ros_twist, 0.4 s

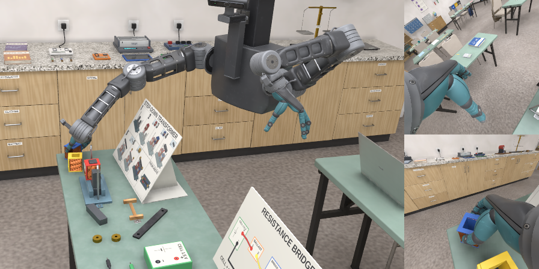R 600 -445 54, 22 -53 -82, -92 -39 1, 51, tips 16 13 125, 21 78 125, 3 79 125, -12 78 121. L 408 497 433, 14 1 -99, 65 -76 8, 96, tips 15 12 123, 21 -106 124, 4 -106 125, -13 -107 122. Base. Camera 1577 1242 1024, -66 -62 -42, -71 70 8

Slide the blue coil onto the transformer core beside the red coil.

right_twist: {linear: {x: 0.000, y: 0.001, z: 0.055}, angular: {x: 0.01, y: -0.01, z: 0.09}}
right_gripper: {position: 0.036}
right_thumb: {thumb_x: 0.000, thumb_y: 0.000, thumb_z: 0.000}
right_index: {index_x: 0.000, index_y: 0.000, index_z: 0.000}
right_middle: {middle_x: 0.002, middle_y: 0.000, middle_z: 0.002}
right_ring: {ring_x: 0.000, ring_y: -0.003, ring_z: 0.001}
left_twist: {linear: {x: 0.000, y: 0.000, z: 0.000}, angular: {x: 0.00, y: 0.00, z: 0.00}}
left_gripper: {position: 0.096}
left_thumb: {thumb_x: 0.000, thumb_y: 0.000, thumb_z: 0.000}
left_index: {index_x: 0.000, index_y: 0.000, index_z: 0.000}
left_middle: {middle_x: 0.000, middle_y: 0.000, middle_z: 0.000}
left_ring: {ring_x: 0.000, ring_y: 0.000, ring_z: 0.000}
cmd_vel: {linear: {x: 0.000, y: 0.000}, angular: {z: 0.000}}
